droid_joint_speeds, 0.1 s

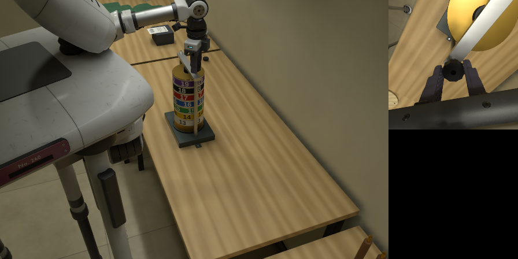R joints -79 113 75 103 64 99 -147, 661 174 359, 0 0 -100, 88 48 0, 32. Torso joints 665. Base. Camera -82 -696 1034, 49 58 -65, 76 -64 0

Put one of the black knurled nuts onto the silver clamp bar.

[-0.02, -0.03, 0.03, 0.05, 0.03, -0.04, -0.01, 0.99, 0.000, 0.000, 0.000, 0.00]
